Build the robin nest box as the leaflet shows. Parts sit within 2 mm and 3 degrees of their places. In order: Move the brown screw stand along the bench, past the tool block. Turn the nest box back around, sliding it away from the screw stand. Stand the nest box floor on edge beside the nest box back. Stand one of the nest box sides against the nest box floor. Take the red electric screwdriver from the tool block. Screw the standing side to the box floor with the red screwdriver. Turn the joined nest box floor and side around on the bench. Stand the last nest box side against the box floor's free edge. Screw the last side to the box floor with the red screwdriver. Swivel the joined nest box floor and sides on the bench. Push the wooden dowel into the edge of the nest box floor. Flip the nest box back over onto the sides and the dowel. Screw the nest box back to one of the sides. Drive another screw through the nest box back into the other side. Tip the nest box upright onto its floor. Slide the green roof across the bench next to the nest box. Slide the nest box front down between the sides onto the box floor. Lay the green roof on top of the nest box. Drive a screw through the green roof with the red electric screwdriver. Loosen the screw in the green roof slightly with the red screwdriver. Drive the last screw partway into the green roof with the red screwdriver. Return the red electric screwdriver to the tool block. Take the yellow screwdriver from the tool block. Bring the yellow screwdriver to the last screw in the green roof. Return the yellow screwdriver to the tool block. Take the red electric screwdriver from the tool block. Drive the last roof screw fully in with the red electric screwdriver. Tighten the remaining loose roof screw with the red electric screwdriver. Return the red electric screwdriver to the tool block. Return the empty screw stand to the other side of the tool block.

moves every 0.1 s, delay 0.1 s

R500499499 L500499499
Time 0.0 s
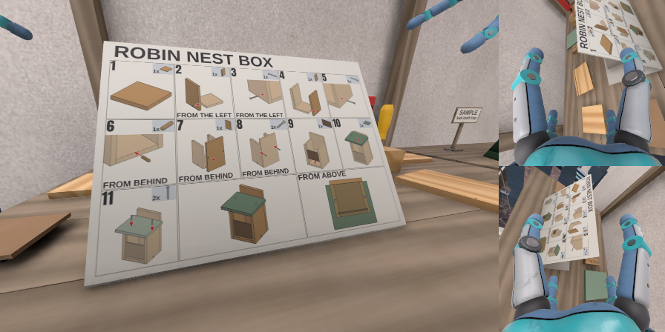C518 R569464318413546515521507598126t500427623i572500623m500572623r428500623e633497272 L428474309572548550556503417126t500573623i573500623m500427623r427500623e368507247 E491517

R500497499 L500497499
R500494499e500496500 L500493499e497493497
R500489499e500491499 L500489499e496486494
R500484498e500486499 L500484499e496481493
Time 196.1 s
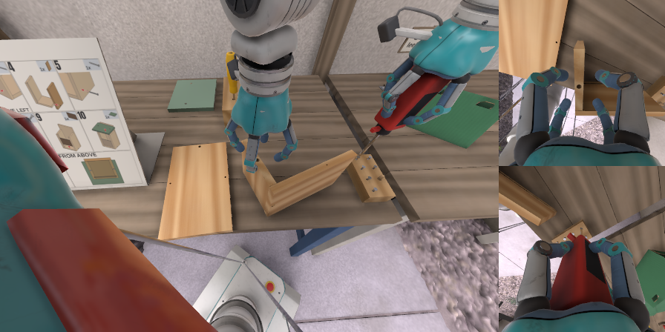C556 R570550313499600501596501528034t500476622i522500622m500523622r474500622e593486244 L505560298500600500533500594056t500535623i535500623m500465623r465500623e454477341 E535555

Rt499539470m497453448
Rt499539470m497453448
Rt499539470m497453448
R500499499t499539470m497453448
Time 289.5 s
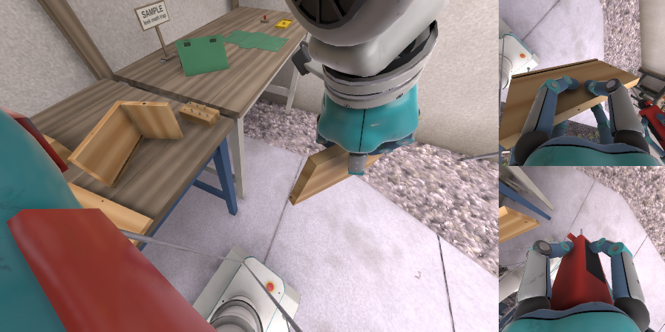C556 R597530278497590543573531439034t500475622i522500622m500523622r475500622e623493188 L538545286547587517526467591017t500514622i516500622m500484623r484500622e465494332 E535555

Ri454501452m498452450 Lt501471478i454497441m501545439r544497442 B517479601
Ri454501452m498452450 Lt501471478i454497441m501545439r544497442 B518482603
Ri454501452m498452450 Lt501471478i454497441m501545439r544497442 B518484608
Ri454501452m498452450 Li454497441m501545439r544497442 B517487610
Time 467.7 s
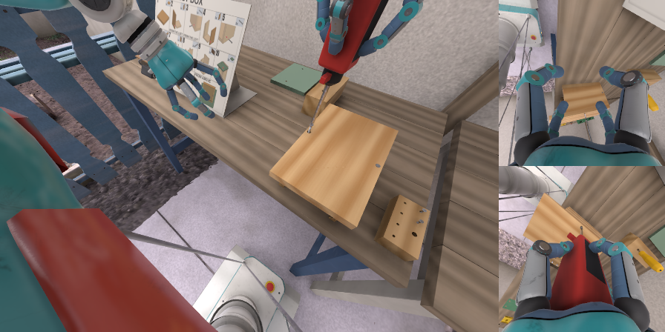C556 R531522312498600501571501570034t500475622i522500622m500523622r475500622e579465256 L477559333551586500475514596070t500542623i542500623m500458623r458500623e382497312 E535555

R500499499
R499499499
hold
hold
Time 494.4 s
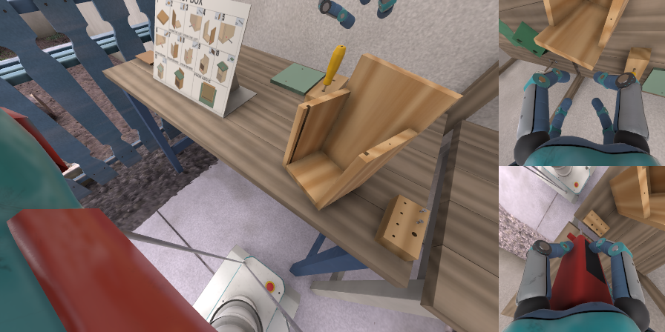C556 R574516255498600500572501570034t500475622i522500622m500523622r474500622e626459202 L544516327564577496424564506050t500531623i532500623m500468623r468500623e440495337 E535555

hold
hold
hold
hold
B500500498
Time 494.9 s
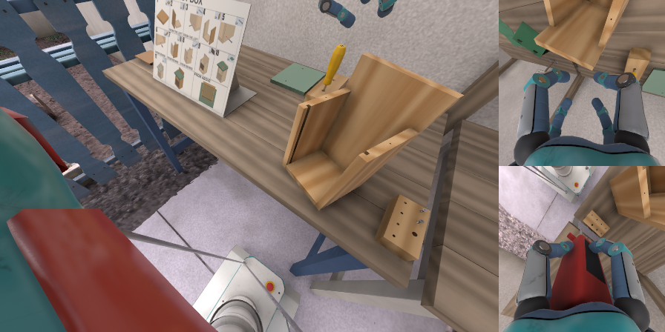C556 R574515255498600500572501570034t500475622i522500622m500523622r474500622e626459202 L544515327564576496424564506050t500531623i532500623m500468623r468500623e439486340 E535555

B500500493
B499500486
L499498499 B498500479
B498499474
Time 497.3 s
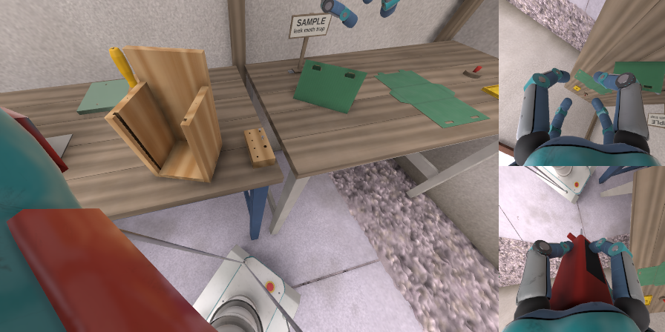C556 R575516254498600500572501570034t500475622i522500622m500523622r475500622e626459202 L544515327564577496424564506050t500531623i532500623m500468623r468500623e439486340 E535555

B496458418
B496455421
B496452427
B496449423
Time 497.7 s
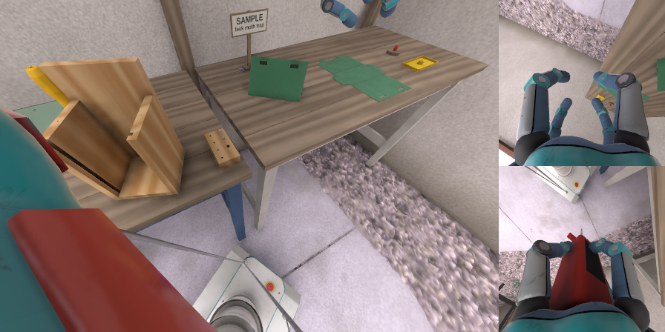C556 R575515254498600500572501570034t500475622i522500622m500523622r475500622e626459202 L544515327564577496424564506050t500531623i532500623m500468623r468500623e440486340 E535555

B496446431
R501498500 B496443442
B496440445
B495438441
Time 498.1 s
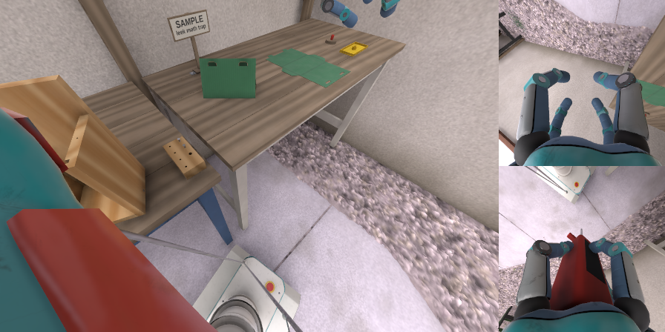C556 R575515254498600500572501570034t500475622i522500622m500523622r475500622e626459202 L544515327564576496424564506050t500531623i532500623m500468623r468500623e440486340 E535555

B495435450
B495433458
B494431457
B495428465
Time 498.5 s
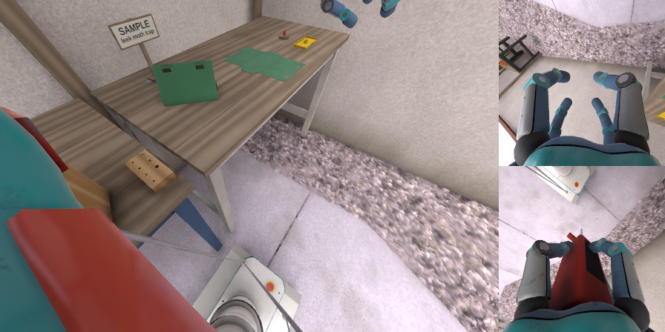C556 R575515254498600500572501570034t500475622i522500622m500523622r475500622e627459205 L544515327564576496424564506050t500531623i532500623m500468623r468500623e437486339 E535555

B495426471
B494425466
B494425458
B495425445
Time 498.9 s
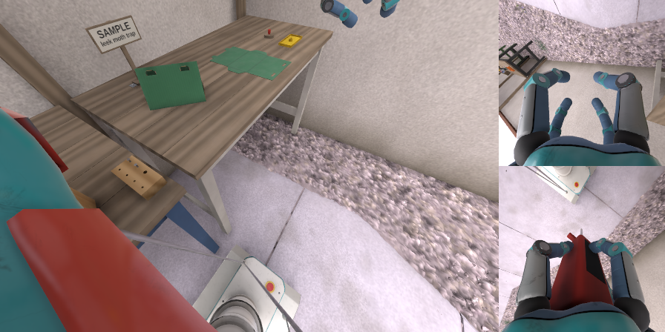C556 R575515254498600500572501570034t500475622i522500622m500523622r475500622e626459201 L544515327564577496424564506050t500531623i532500623m500468623r468500623e439486340 E535555

B498424447
B502423459
B505422480
L499500501 B507421510
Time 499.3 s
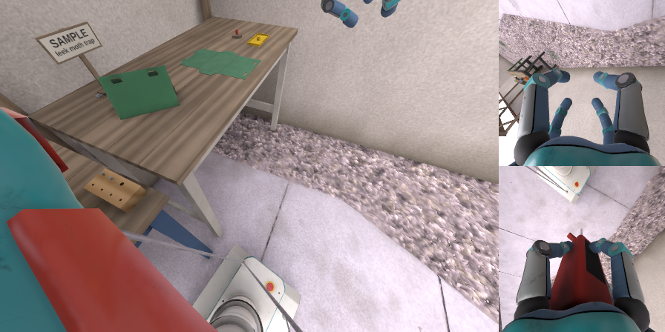C556 R575516254498600500572501570034t500475622i522500622m500523622r475500622e625459202 L545515327564577496424564506050t500531623i532500623m500468623r468500623e439486340 E535555

R497497501 B504420522
L494498499 B495421510
B482425480
L501496494 B473426478
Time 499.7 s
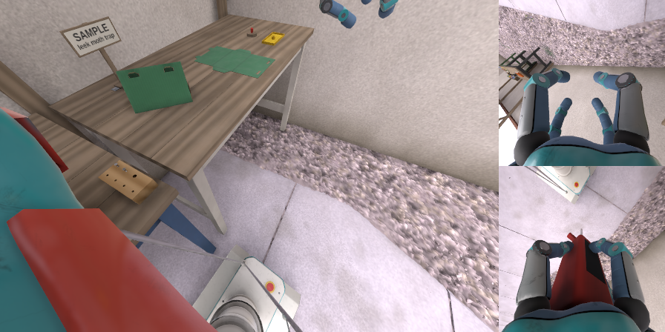C556 R575515254498600500571501570034t500475622i522500622m500523622r475500622e627459202 L544516327564576496424564505050t500531623i532500623m500468623r468500623e440486340 E535555

B465427481
B458428484
B450429487
B443430488
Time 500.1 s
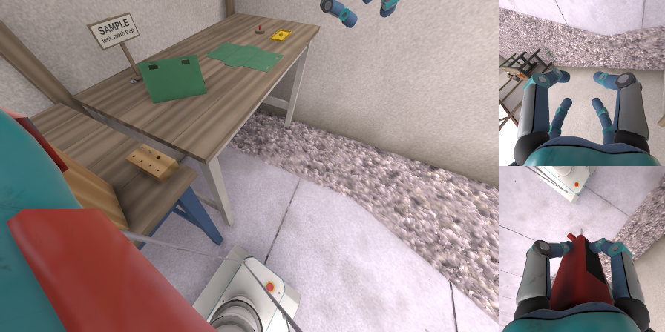C556 R575515254498600500572501570034t500475622i522500622m500523622r475500622e626459201 L544516327564577496424564505050t500531623i532500623m500468623r468500623e439486339 E535555

B439432488
B436433488
B435435489
L499499500 B435436489
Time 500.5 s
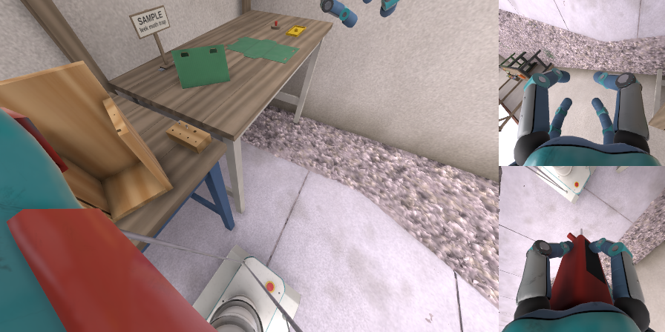C556 R575515254498600500572501570034t500475622i522500622m500523622r475500622e626459201 L544515327564576496424564506050t500531623i532500623m500468623r468500623e439486340 E535555

B437438489
R499498499 B441439489
B447440488
B454441487
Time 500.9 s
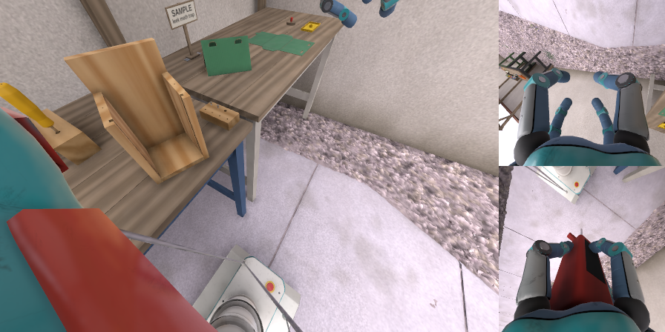C556 R575515254498600501572501570034t500475622i522500622m500523622r475500622e626459202 L544515327564576496424564506050t500531623i532500623m500468623r468500623e439486341 E535555

B463442486
R500498500 B472443484
B482444482
B492444480
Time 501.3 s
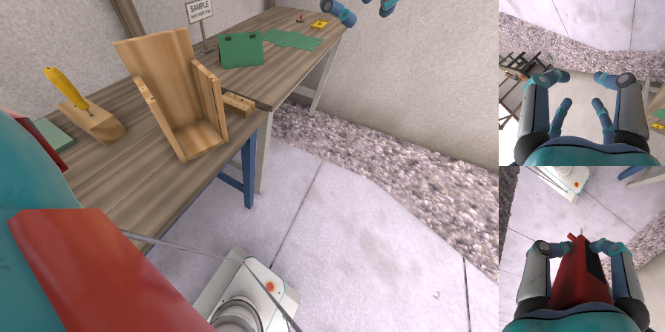C555 R575515254498600501572501570034t500475622i522500622m500523622r475500622e626459202 L544515327564576496424564506050t500531623i532500623m500468623r468500623e440486341 E535555

hold
hold
hold
hold
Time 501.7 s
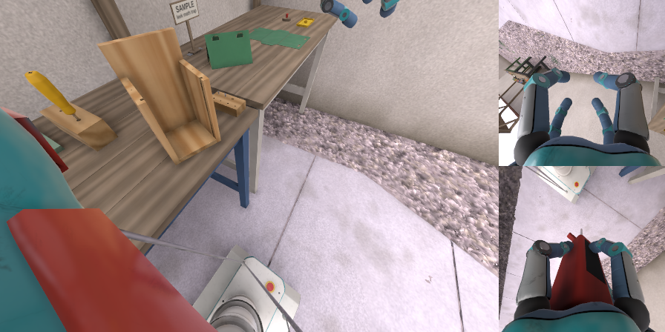C556 R575516254498600500572501570034t500475622i522500622m500523622r475500622e626459202 L544515327564576496424564506050t500531623i532500623m500468623r468500623e439486340 E535555

hold
L495498499
hold
L503498497
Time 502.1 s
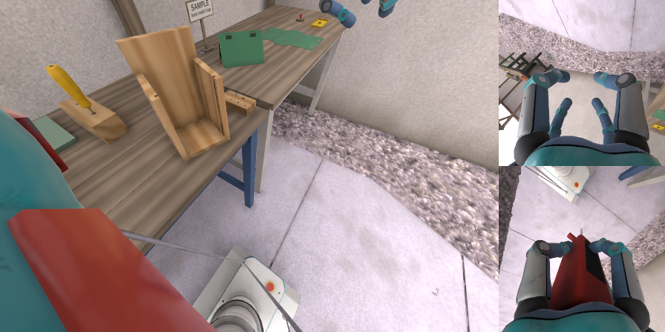C556 R575515254498600500572501570034t500475622i522500622m500523622r475500622e626459202 L544515327564576496424565506050t500531623i532500623m500468623r468500623e439486341 E535555

hold
R499498502 B500500501
E500487
E500461
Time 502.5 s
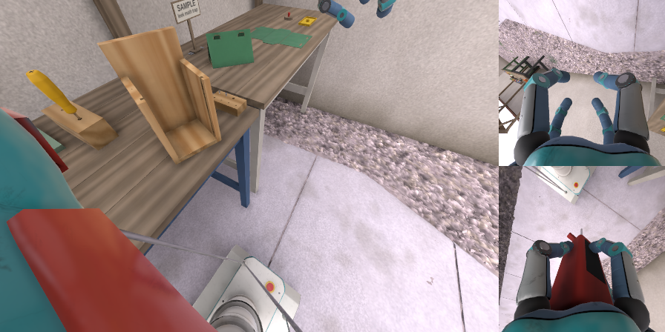C556 R575516254498600500572502570034t500475622i522500622m500523622r474500622e626459203 L544516327564577496424564505050t500531623i532500623m500468623r468500623e437486338 E535555

R499497499500499500500 L496498499 E500429
R500499507 L497501505500499500500 E500405
R499498504 L498500503 E500400
R499497495 L500497496500500500500 E500418
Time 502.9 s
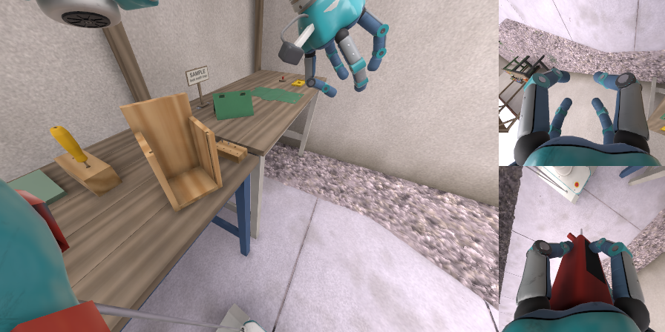C539 R574522252498600500571502570034t500475622i522500622m500523622r475500622e625465198 L543522324564577496424564505050t500531623i532500623m500468623r468500623e438492336 E535538

R500497492501501500500 L502496493500501500500 E500449
R500498496
hold
L501499501
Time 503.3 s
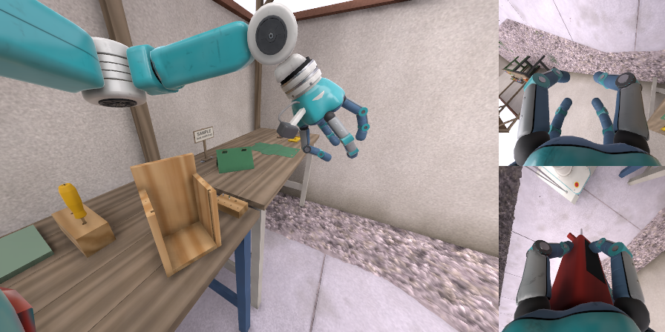C525 R575527250498600500571501570034t500475622i522500622m500523622r475500622e626470197 L544527323564577496424564505050t500531623i532500623m500468623r468500623e439497336 E535525

L500498498
hold
hold
R500498500 Lt500517500m500486500r513500500
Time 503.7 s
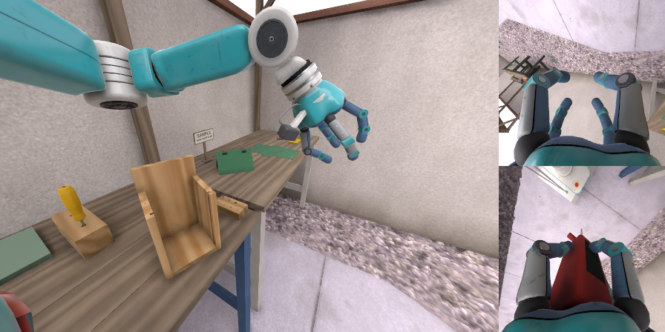C525 R575527250498600500571501570034t500475622i522500622m500523622r475500622e626470198 L544526323564577496424564505050t500531623i532500623m500468623r468500623e439497336 E535525

Lt500530500m500473500r513500501
Lr524500490
Lt500515500m500482500r523500489
Lr522500487
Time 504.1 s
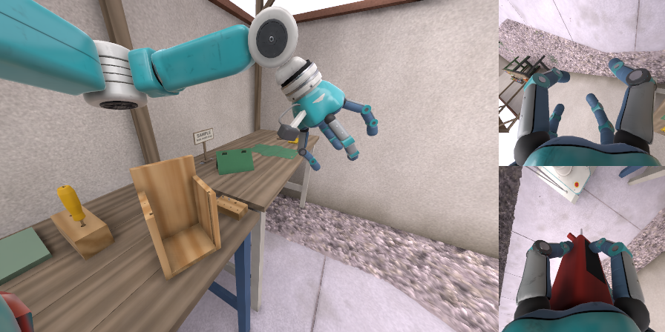C525 R575527250498600500571501570034t500475622i522500622m500523622r475500622e626470197 L544527323564577496424564505103t500560623i532500623m500443624r490500617e439497336 E535525

Lr519500484
Lr518500483
Lr516500482
Lr511500482
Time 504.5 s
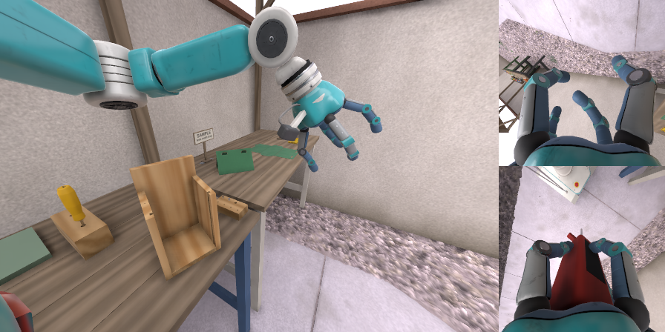C525 R575527250498600500571501570034t500475622i522500622m500523622r475500622e626470197 L544527323564577496424564505108t500561623i532500623m500439624r512500599e439497336 E535525

Lr507500485
Lr503500488
Lr500500491
L498499499
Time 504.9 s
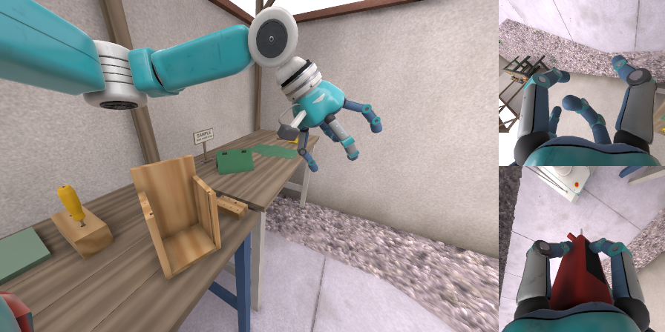C525 R575527250498600500571501570034t500475622i522500622m500523622r475500622e626470197 L544527323564577496424564505108t500561623i532500623m500439624r518500582e439497336 E535525

L493498499500502501500
L486498499501504502500
L476497499501507504500
L466497498501510506500
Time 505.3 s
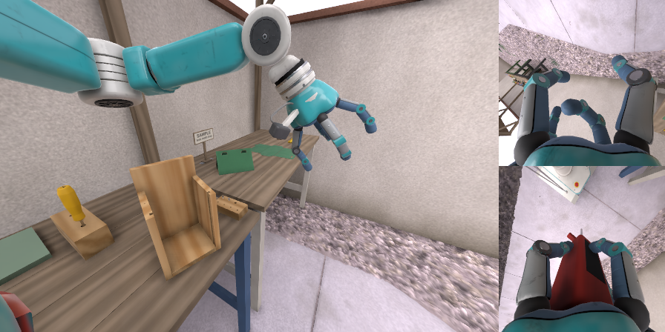C525 R575527250498600500571501570034t500475622i522500622m500523622r475500622e626470197 L538526323561579493422562510108t500561623i532500623m500439624r517500579e435495336 E535525

L456496498502514508500
R498497499 L449497498502515509500
L446497498501516510500
L446496498501516510500
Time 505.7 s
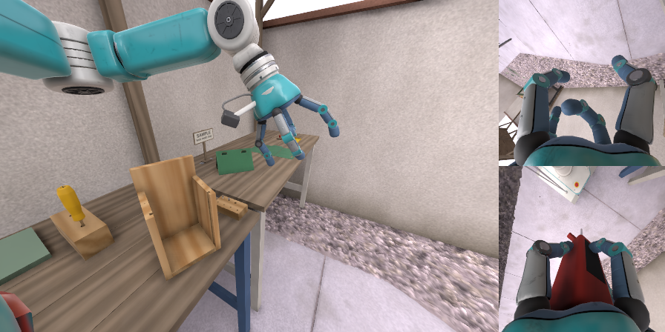C525 R575527250498600500571501570034t500475622i522500622m500523622r475500622e626470197 L521526322550585485419553526108t500561623i532500623m500439624r517500579e424490336 E535525

L447496498502516510500
L447496497502516510500
L447497497502517510500
L447497497502517510500
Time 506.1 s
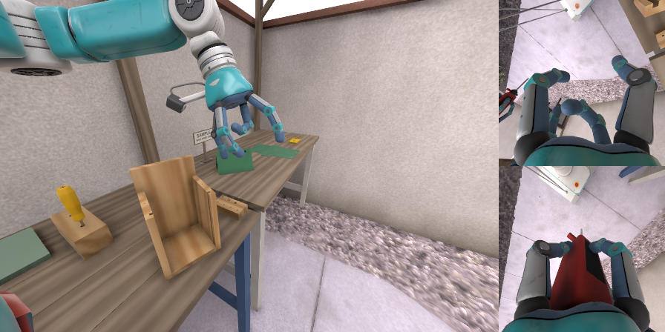C525 R575527250498600500571501570034t500475622i522500622m500523622r475500622e626470197 L494525322531592477422538550108t500561623i532500623m500439624r517500579e406481332 E535525

L447497498502516510500
L447497498501516510500
L447497497501516511500
L447496497502516511500
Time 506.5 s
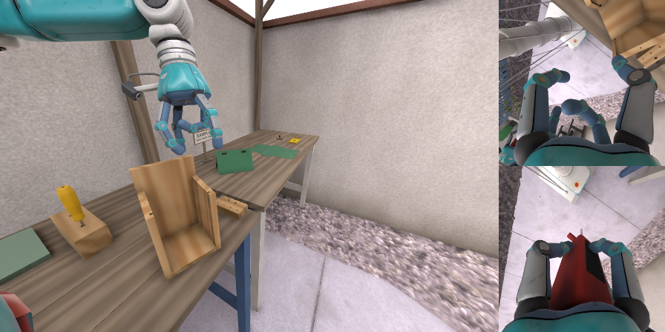C525 R575527250498600500571501570034t500475622i522500622m500523622r475500622e626470197 L471524322511596474432526568108t500561623i532500623m500439624r517500579e394473326 E535525

L447497497502516510500
L447497498502516510500
L447498497502516510500
L448500497502516510500
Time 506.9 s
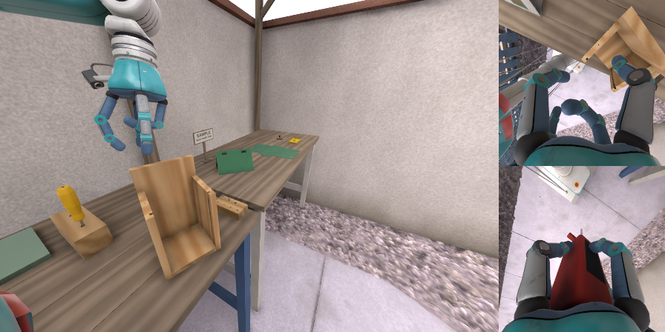C525 R575527250498600500571501570034t500475622i522500622m500523622r475500622e626470197 L448523321491597477447514583108t500561623i532500623m500439624r517500579e383462316 E535525

L448504498502516510500
L448507498502517510500
R500498500 L449511498502517510500
L450514498502516510500
